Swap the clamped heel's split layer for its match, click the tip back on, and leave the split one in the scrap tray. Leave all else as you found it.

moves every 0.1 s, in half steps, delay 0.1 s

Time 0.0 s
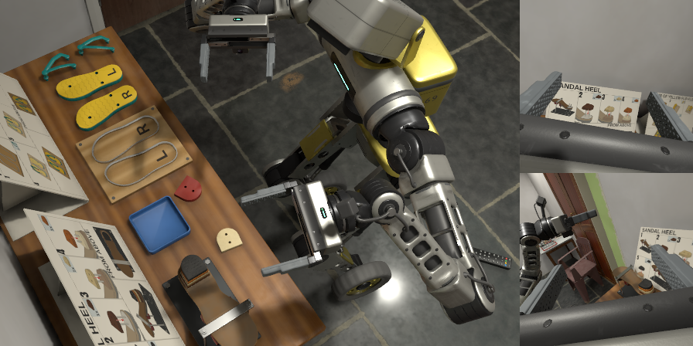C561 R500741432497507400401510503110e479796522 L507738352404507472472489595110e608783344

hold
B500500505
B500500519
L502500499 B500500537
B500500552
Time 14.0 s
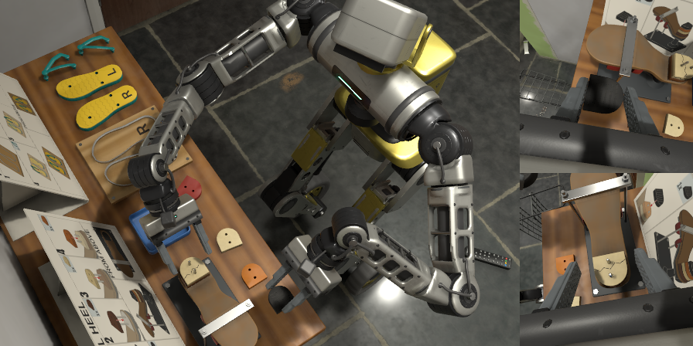C561 R479815370538573444417500444070e480794467 L523809350445574463444500583047e611809354

R508548489
R507552492
R503540496
R500522500
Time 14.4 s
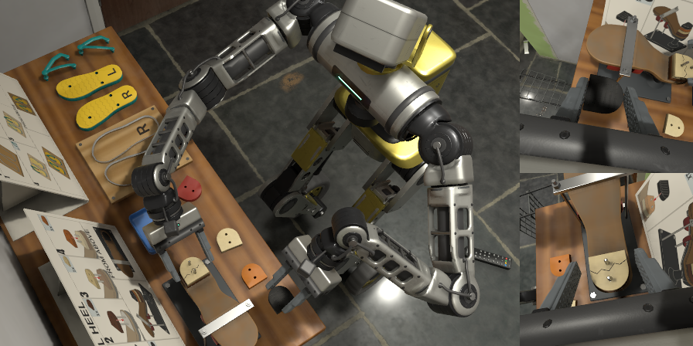C561 R481823369538573444417500444070e481798467 L523809350445574463444500583047e611809354

R500508500
hold
R500500500500500500460
R500500500500500500460
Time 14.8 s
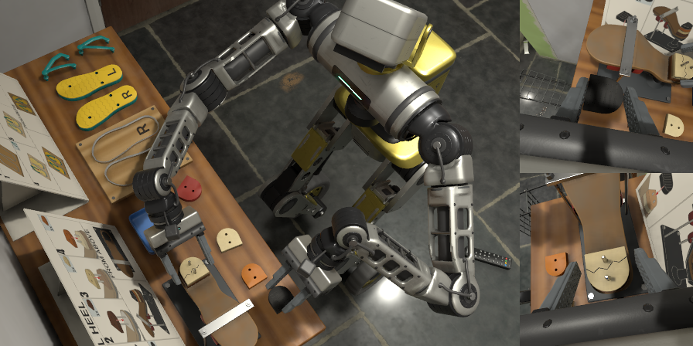C561 R481826369538573444417500444070e481799467 L523809350445574463444500583047e611809354

R500500500500500500460
R500500500500500500490
R500500500500500500490
R500500500500500500490
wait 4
R500478500
R500456500
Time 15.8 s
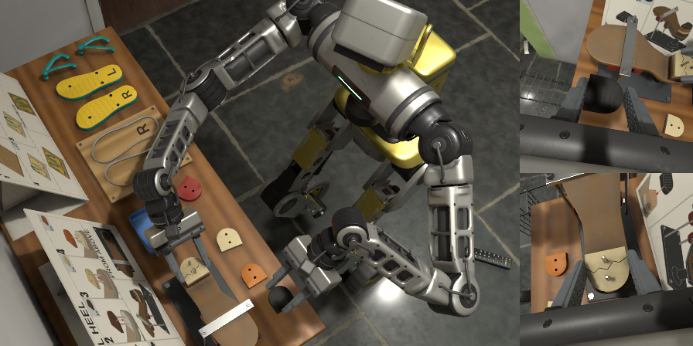C561 R481825369538573444417500444052e481799467 L523809350445574463444500583047e611809354

R496444505
R492448514e492484507
R474466544e481502531
R457488571
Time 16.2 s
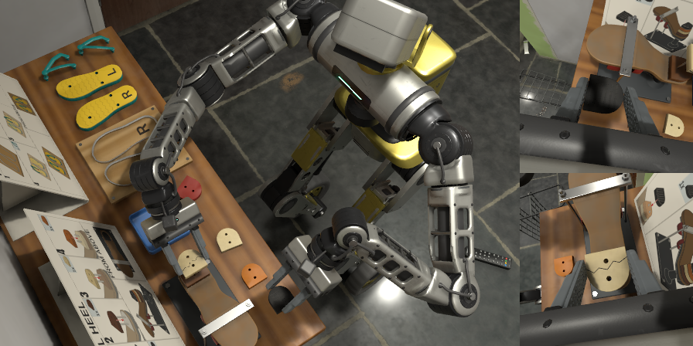C561 R480815370538573443417500444052e480795467 L523809350445574463444500583047e611809354

R447500586
R448506588
R448512588
R449524582
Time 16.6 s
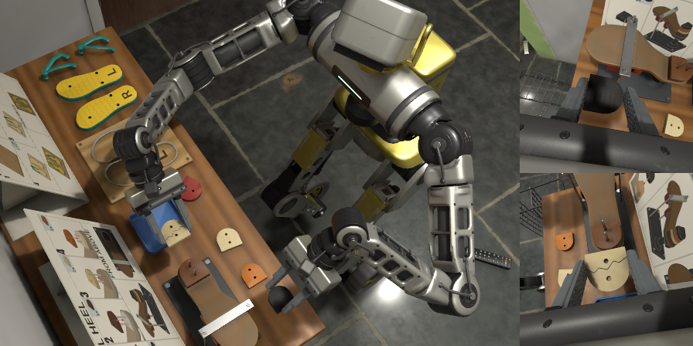C561 R469814387538573443417500445052e473799482 L523809350445574463444500583047e611809354

R458550569
R471576550502502499500
R484590529
R492590511
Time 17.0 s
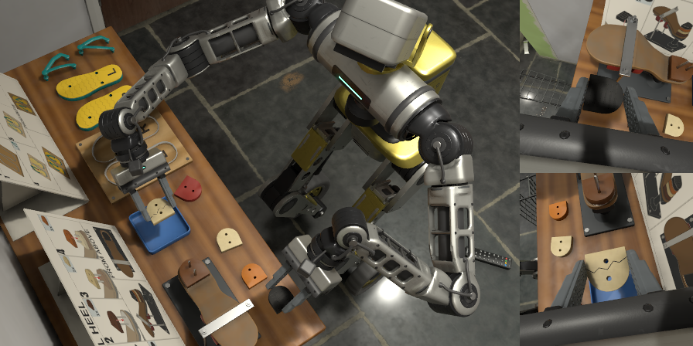C561 R460824402538573443417500445052e471804495 L523809350445574463444500583047e611809354

R499576503
R502554499
R500528500
hold
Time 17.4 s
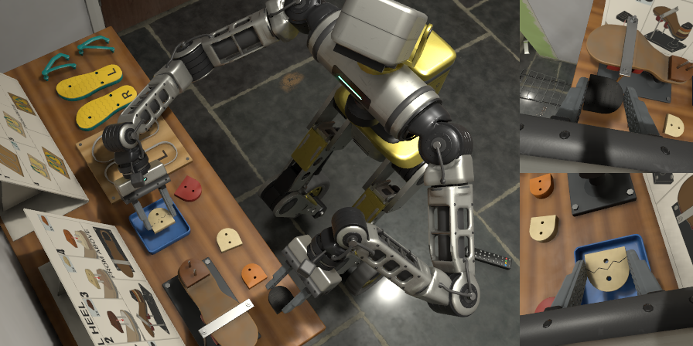C561 R459841404538573443416501445052e474811497 L523809350445574463444500583047e611809354

hold
hold
R496516502
R496534505
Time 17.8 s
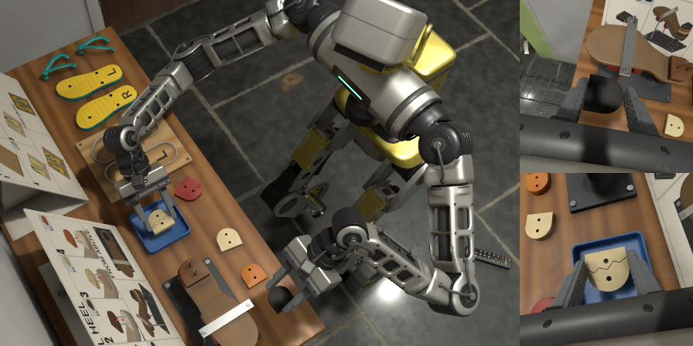C561 R459842404537573443416500445052e474811497 L523809350445574463444500583047e611809354

R497536504
R499526503
R498514501
R500506500
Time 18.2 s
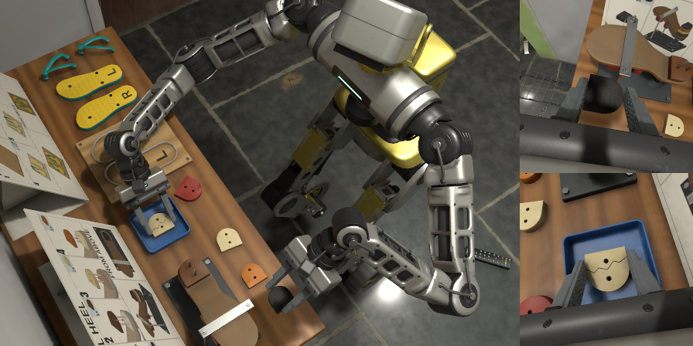C561 R459849405538573443416501445052e475813497 L523809350445574463444500583047e611809354

hold
hold
R500502500500500500511
hold
hold
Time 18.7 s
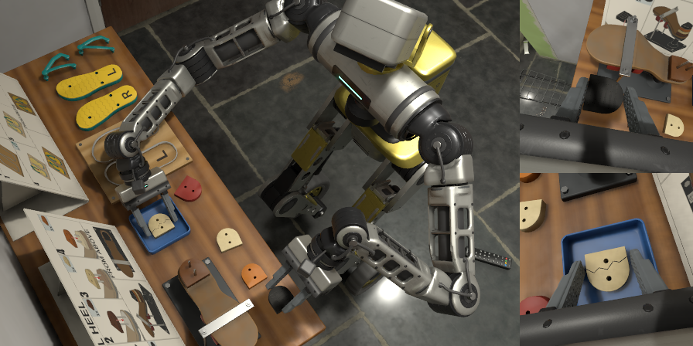C561 R459849405537573443416500445063e475813498 L523809350445574463444500583047e611809354

hold
R500494500
R500476500
R503454501500500500510
R517446498500502500500e495494503
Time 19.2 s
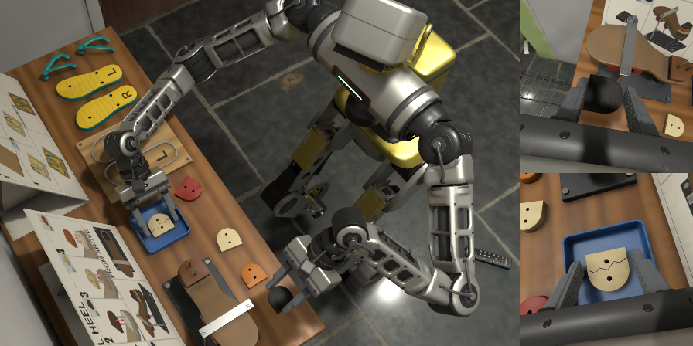C561 R459847405537573443416500445063e475813498 L523809350445574463444500583047e611809354

R536450491502504499500
R563478486503508501500
R583504484504510503500
R593520483503512501500
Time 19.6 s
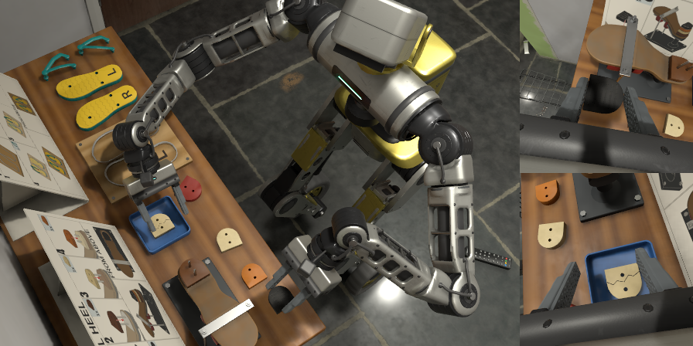C561 R466838403535574443415500448073e474813499 L523809350445574463444500583047e611809354

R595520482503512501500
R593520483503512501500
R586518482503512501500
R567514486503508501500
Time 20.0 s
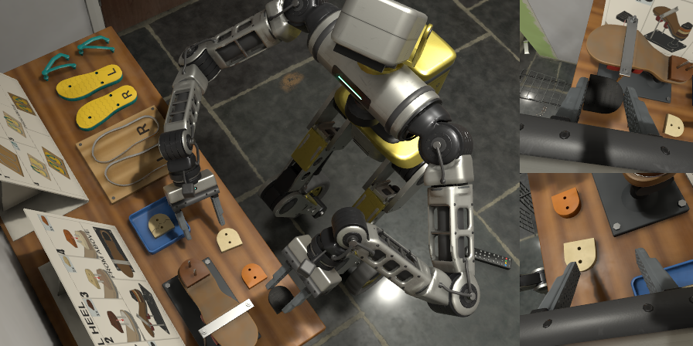C561 R487842399529576442410500456073e478818501 L523809350445574463444500583047e611809354

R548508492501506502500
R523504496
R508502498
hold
